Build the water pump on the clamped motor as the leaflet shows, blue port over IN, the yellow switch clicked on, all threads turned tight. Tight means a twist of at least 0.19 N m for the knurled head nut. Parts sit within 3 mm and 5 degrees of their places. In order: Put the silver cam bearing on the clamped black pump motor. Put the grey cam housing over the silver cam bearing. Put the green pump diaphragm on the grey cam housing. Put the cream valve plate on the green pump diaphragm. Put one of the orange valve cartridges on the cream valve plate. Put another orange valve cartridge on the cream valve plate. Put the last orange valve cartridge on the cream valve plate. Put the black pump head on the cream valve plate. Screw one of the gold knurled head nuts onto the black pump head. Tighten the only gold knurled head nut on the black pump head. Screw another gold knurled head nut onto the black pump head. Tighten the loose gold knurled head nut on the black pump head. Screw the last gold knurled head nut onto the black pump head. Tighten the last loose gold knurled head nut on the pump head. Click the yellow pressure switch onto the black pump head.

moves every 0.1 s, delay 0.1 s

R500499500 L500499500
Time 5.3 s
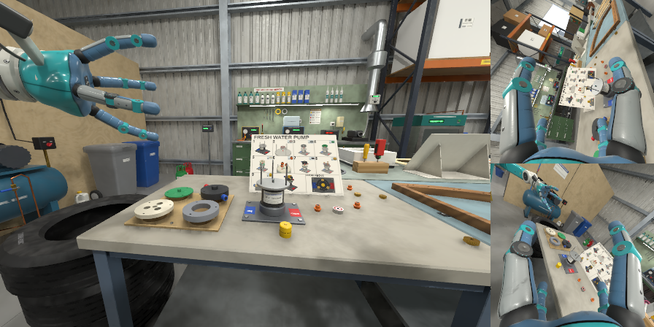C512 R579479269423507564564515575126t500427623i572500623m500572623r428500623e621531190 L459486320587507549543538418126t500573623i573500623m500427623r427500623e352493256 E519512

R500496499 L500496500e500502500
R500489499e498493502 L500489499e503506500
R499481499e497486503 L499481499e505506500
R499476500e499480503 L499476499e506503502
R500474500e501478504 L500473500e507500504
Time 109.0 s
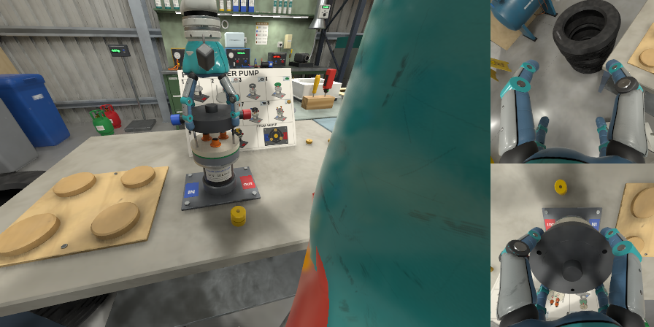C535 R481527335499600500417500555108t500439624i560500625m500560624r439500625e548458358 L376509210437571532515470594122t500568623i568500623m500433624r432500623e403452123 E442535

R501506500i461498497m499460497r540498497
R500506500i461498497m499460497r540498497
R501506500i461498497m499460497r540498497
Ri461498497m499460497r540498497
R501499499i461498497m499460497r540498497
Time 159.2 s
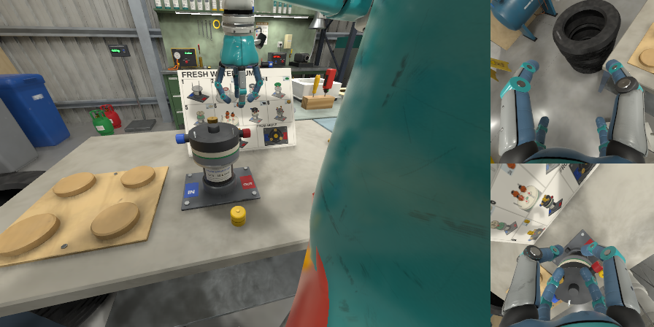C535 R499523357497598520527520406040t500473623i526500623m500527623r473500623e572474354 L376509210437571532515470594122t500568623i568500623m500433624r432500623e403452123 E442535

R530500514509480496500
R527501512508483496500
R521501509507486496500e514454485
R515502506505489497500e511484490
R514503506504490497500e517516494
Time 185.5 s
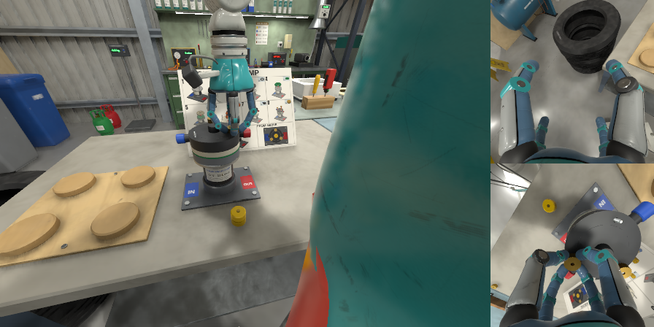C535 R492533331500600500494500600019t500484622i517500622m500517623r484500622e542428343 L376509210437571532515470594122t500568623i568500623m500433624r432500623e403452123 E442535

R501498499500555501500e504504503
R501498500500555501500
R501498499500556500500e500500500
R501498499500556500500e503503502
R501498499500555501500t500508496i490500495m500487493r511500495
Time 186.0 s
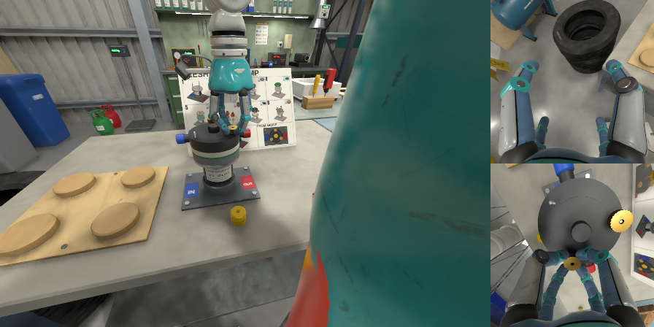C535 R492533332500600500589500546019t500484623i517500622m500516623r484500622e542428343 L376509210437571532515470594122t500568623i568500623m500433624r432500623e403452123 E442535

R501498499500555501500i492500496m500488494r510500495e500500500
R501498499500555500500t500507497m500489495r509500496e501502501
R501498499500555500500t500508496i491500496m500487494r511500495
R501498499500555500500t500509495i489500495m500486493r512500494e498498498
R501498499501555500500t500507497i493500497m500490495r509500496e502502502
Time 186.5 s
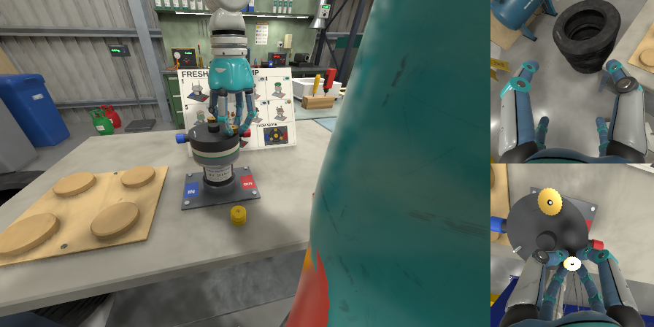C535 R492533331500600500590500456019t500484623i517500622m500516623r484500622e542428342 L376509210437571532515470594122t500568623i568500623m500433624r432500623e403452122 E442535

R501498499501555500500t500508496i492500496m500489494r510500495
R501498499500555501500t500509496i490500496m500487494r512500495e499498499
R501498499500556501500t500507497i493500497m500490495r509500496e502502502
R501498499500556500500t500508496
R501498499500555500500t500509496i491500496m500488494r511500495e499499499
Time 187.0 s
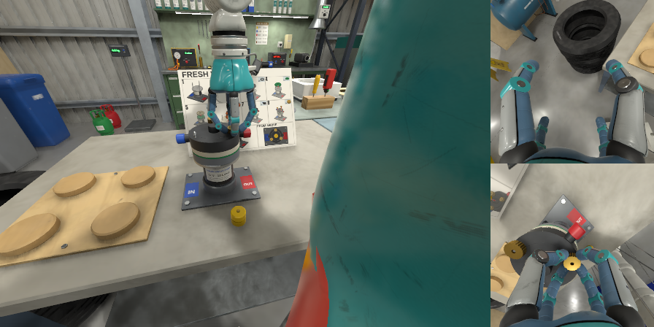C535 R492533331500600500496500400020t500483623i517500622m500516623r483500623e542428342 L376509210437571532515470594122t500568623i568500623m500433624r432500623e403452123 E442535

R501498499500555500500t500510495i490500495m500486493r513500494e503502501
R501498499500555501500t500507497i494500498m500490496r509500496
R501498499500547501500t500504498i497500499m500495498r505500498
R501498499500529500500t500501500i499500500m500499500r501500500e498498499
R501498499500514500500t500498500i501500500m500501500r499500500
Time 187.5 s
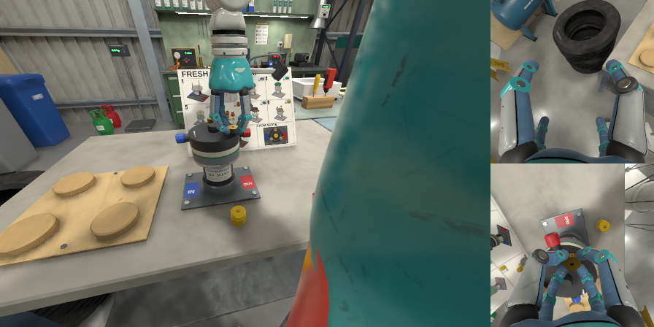C535 R492533331500600500417500444020t500483623i517500623m500517623r483500623e541427342 L376509210437571532515470594122t500568623i568500623m500433624r432500623e403452123 E442535

R501498500500506500500t500497500i503500500m500502500r498500500
Rt500496500i504500500m500503500r497500500
Rt500495500i506500500m500506499r495500499
Rt500496500
R501499500500499500500t500497500i504500500m500504500r496500500
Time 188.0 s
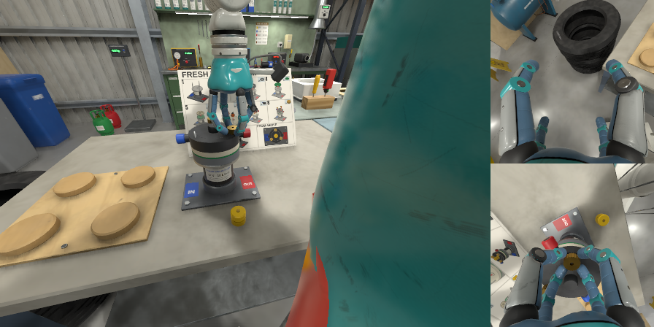C535 R492533331500600500412500452030t500478623i521500623m500521623r478500623e541427342 L376509210437571532515470594122t500568623i568500623m500433624r432500623e403452123 E442535

R501496499500494500500
R500491499500486500500
R500492500500471500500m500501500
R501496500500457500500
R501499500500450500500e506507505
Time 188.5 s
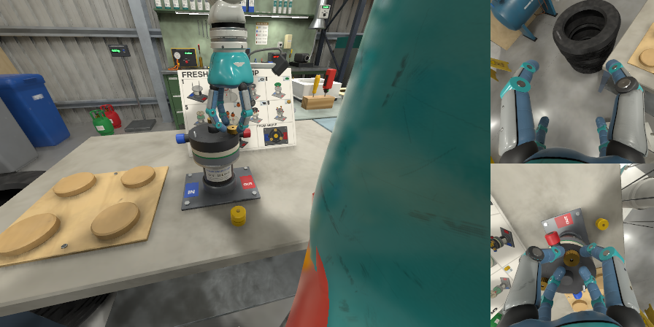C535 R492530331500600500427500432035t500476623i524500623m500524623r476500623e543427342 L376509210437571532515470594122t500568623i568500623m500433624r432500623e403452123 E442535

R500499499500447499500
R500499500500447499500
R500498500500447500500e505506504
R501498500500447500500
R502499500500446500500
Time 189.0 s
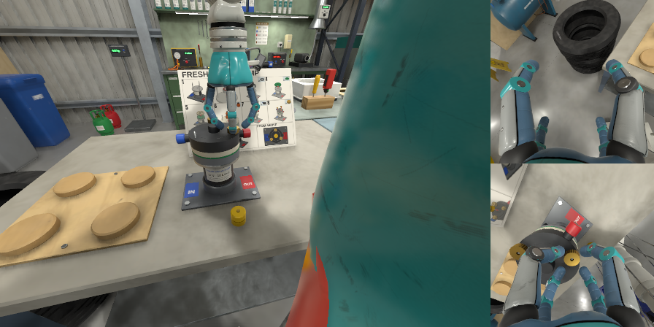C535 R492530332500600500526500403036t500476623i524500623m500525623r476500623e546431345 L376509210437571532515470594122t500568623i568500623m500433624r432500623e403452123 E442535

R500499499500446500500
R500499499500447500500e503506503
R501499500500447499500
R501499500500447499500
R500499499500447500500e498498499
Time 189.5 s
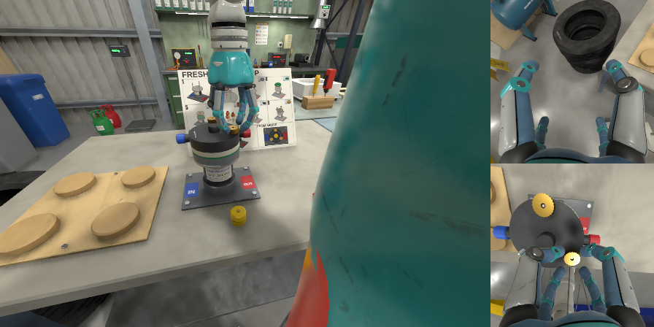C535 R492530331500600500592500462036t500476623i524500623m500525623r476500623e547432346 L376509210437571532515470594122t500568623i568500623m500433624r432500623e403452123 E442535

R500499499500447500500
R501498500500447500500
R501499500500446500500
R501499500500446500500
R500499500500447499500e498498499
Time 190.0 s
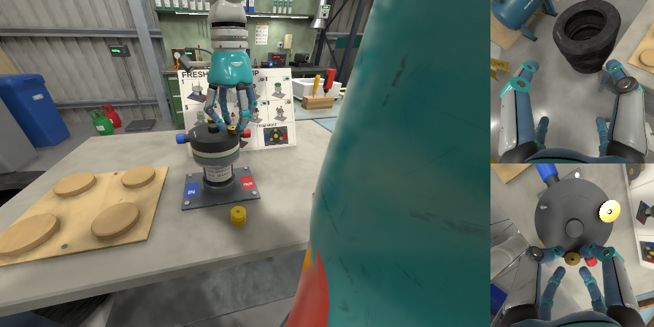C535 R492530331500600500575500566036t500476623i524500623m500525623r476500623e548433346 L376509210437571532515470594122t500568623i568500623m500433624r432500623e403452123 E442535

R500499500500447499500
R500498500500447500500
R501498500499447500500
R501499499500447499500
R501499499500447499500e497497498
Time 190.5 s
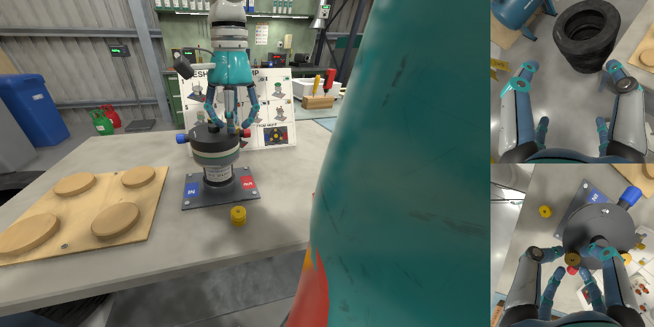C535 R492530332500600500484500599036t500476623i524500623m500525623r476500623e547433346 L376509210437571532515470594122t500568623i568500623m500433624r432500623e403452123 E442535

R500499499500447500500
R500499500500447500500
R501499500500446500500
R501499500500447500500
R501499500500447499500t500502500m500499500r501500500
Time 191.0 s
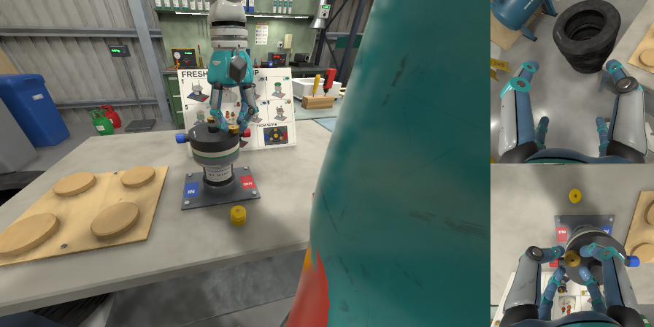C535 R492530331499600500408500539036t500476623i524500623m500525623r476500623e548432346 L376509210437571532515470594122t500568623i568500623m500433624r432500623e403452123 E442535

R500502500500457499500t500505500i491500500m500490500r505500500
R500507499500471500500
R500506499500484500500t500505500i496500500m500495500r505500500
Rt500505500i496500500m500496500r505500500
R501499500t500505500m500500499r505500500
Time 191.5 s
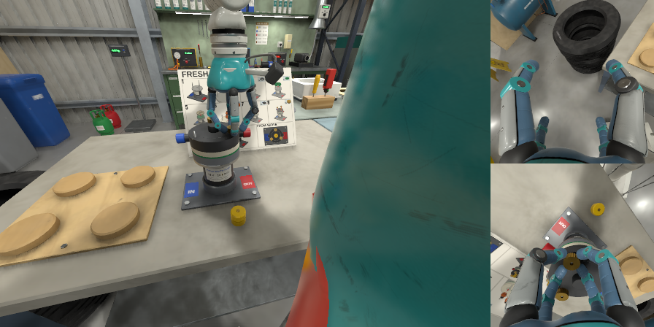C535 R492532331500600500402500482024t500481623i518500623m500518623r480500623e546433346 L376509210437571532515470594122t500568623i568500623m500433624r432500623e403452123 E442535

Rt500502499i497500499m500496498r503500499
R501499500500501500500t500505497i492500496m500489495r509500496
R501499500500517500500t500509495i487500493m500484493r514500493
R501499500500539500500m500485493
R501499500500551501500
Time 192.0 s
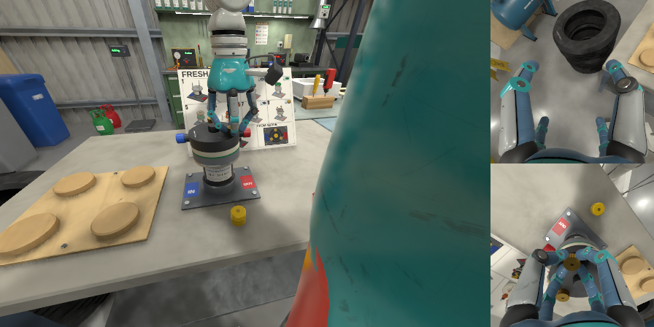C535 R492533331500600500400500500020t500483623i516500622m500516623r483500623e546433346 L376509210437571532515470594122t500568623i568500623m500433624r432500623e403452123 E442535

R501498500500555501500i487500494m500485493r513500493
R501498500500555500500i488500494m500486493r512500494e498498499
R501499499500555500500
R501498499500555500500i487500494m500485493r513500494
R502498499500555500500t500507496i489500494m500487493r511501494
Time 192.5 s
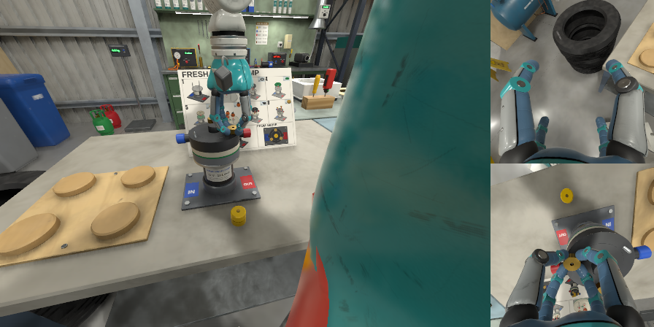C535 R492533331500600500449500586020t500483623i516500622m500516623r483500623e544431344 L376509210437571532515470594122t500568623i568500623m500433624r432500623e403452123 E442535

R502498499500555500500t500508496i487501494m500485493r513501494e498496498
R502498499500555500500
R502498499501556501500r513501494
R502498499501555500500r512501494
R501498499500555500500e500501500
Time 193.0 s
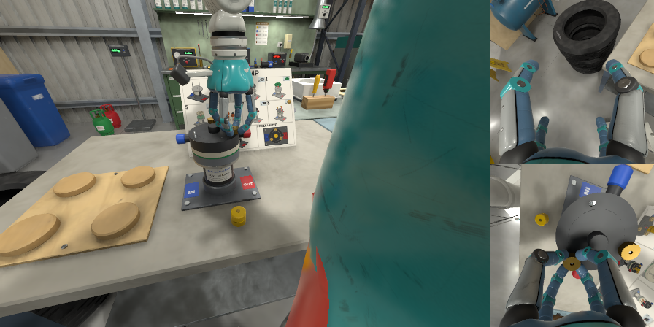C535 R492533332500600500549500587020t500483622i516500623m500516623r483500623e541428342 L376509210437571532515470594122t500568623i568500623m500433624r432500623e403452123 E442535

R501498499500555501500
R502498499500555501500e500499499
R501498498500555500500t500507497i490501495m500489494r509501495e501501501
R501498498500556500500i490501495r509501496e502503502
R501498499500556501500t500508496i488501494m500487493r511501494
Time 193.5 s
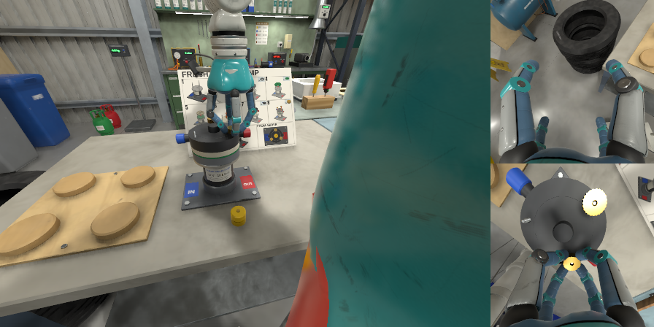C535 R492533332500600500600500502020t500483623i516500623m500516623r483500622e542428343 L376509210437571532515470594122t500568623i568500623m500433624r432500623e403452123 E442535

R501498498500555501500t500509496i487501493m500486493r512501494e500500500
R501498498500555500500t500508496i488501494r512501494e501502501
R501498499500555500500i488501494r511501495
R500498499500555500500t500509495i487501493r512501494e500501501
R500498499500555501500t500507497i490501495m501489495r509501496e502502502
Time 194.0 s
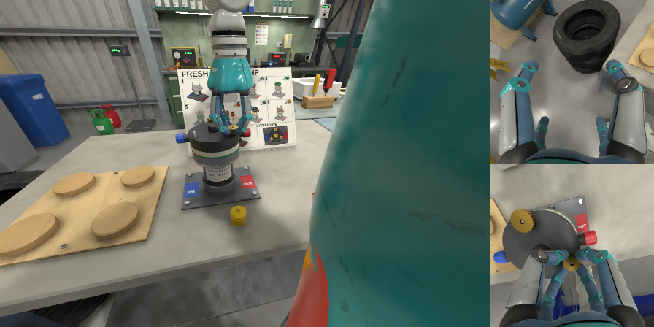C535 R492533332500600500551500414020t500483623i516500622m500516623r483500622e542428343 L376509210437571532515470594122t500568623i568500623m500433624r432500623e403452122 E442535

R501498499500555501500i490501495m501489495r509501496
R500498499500555500500t500506497i492501496m501490495r508501496e500500500
R500498499500555500500i492501496m501490496r509501496e502503502
R501498499500555501500i491501496r509501496
R501498499500555500500t500506497i492501496m501491496r508501496e496495496
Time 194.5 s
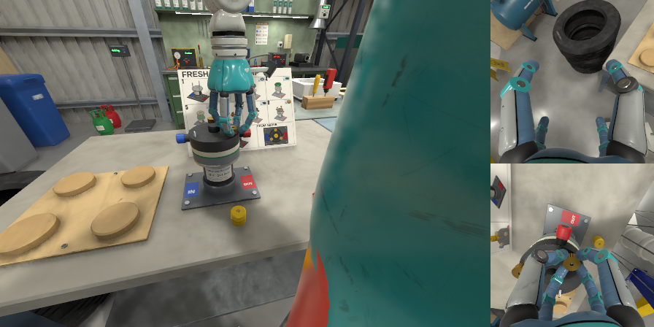C535 R492533331500600500452500412020t500483623i516500622m500516623r482500622e542428342 L376509210437571532515470594122t500568623i568500623m500433624r432500623e403452123 E442535

R500498499500542500500t500502499i497500498m500496498r504500498
R500498500501524500500t500499500i501500500m500500499r500500499
R501498500500511500500t500498500i502500500m500502500r498500500
Rt500497500i503500500m500503500r497500500
Rt500496500i504500500m500503500r496500500
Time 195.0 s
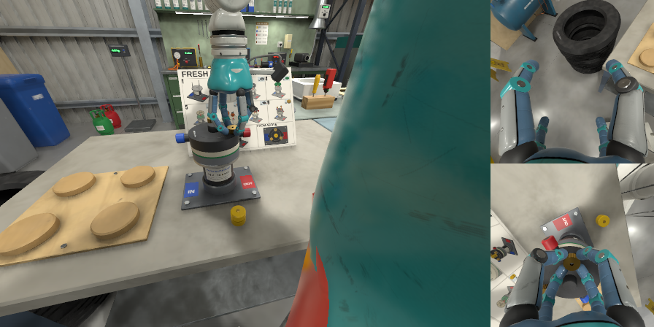C535 R492533331500600500414500450023t500481623i518500622m500518623r481500623e540426341 L376508210437571532515470594122t500568623i568500623m500433624r432500623e403452123 E442535

Rt500496500i505500500m500505500r495500500
Rt500497500i505500500m500505500r497500500
R501498499500498500500t500498500
R501494500500491500500
R500491500500481500500i501500500r499500500
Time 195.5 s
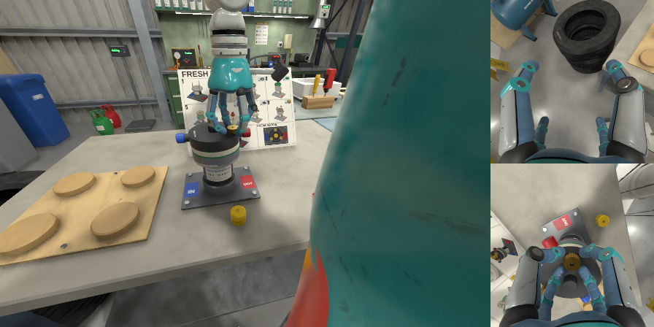C535 R492532331500600500415500447034t500476623i524500622m500524623r476500623e541426341 L376509210437571532515470594122t500568623i568500623m500433624r432500623e403452123 E442535

R500493499500466500500i501500500
R501497499500453500500i501500500e507507506
R501499500500448500500
R501499501500447500500i500500501
R500499500500447500500
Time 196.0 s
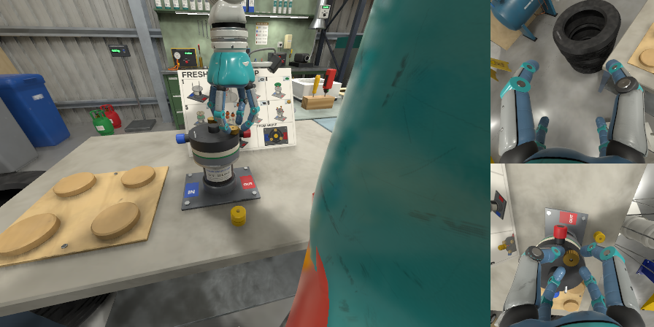C535 R492531331500600500476500403035t500476623i525500622m500524623r475500623e545429343 L376509210437571532515470594122t500568623i568500623m500433624r432500623e403452123 E442535

R500499499500448500500e503505503
R500499499500448500500
R501499500500447500500e504506504
R501498500500447500500
R501498500500447500500
